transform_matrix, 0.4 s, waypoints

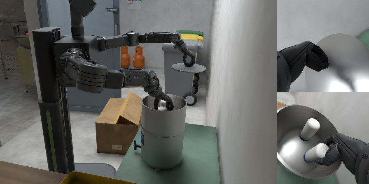R 477 -230 291, -2 -1 -100, 90 44 -2, 44, tips 11 12 104, 18 69 105, 3 68 105, -11 61 102, -23 63 92. L 705 287 387, 0 0 -100, -97 26 0, 18, tips 13 -24 104, 19 -55 105, 4 -53 105, -10 -48 102, -23 -50 92. Base. Camera 346 -1242 772, 2 94 -35, 100 -1 1
right matrix: -0.435 0.900 -0.018 0.477 0.900 0.435 -0.011 -0.230 -0.002 -0.021 -1.000 0.291; gripper: 0.044; thumb: 0.011 0.012 0.104; index: 0.018 0.069 0.105; middle: 0.003 0.068 0.105; ring: -0.011 0.061 0.102; little: -0.023 0.063 0.092
left matrix: -0.260 -0.965 0.001 0.705 -0.965 0.260 -0.005 0.287 0.004 -0.002 -1.000 0.387; gripper: 0.018; thumb: 0.013 -0.024 0.104; index: 0.019 -0.055 0.105; middle: 0.004 -0.053 0.105; ring: -0.010 -0.048 0.102; little: -0.023 -0.050 0.092
base: 0.000 0.000 0.000

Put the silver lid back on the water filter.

right matrix: 0.517 0.856 -0.006 0.477 0.856 -0.517 0.006 -0.227 0.002 -0.008 -1.000 0.289; gripper: 0.030; thumb: 0.013 0.021 0.103; index: 0.017 0.061 0.104; middle: 0.003 0.063 0.104
left matrix: -0.260 -0.965 0.002 0.705 -0.965 0.260 -0.005 0.287 0.004 -0.003 -1.000 0.388; gripper: 0.003; thumb: 0.015 -0.040 0.099; index: 0.017 -0.043 0.101; middle: 0.004 -0.051 0.104; ring: -0.010 -0.049 0.102; little: -0.023 -0.051 0.092
base: 0.000 0.000 -0.001
